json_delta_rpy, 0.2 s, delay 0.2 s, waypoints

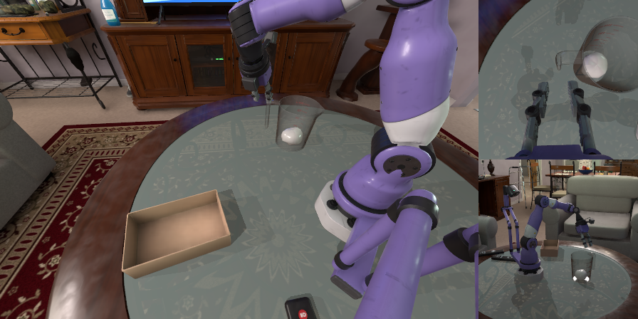R 328 -79 166, 8 -50 -86, -97 -22 4, 27. Camera 53 339 409, 46 -53 -71, -75 -66 0

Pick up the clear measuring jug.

{"arm": {"position": {"x": 4.9, "y": -36.0, "z": -60.5}, "rotation": {"roll": 0.1, "pitch": -0.2, "yaw": 0.9}}}
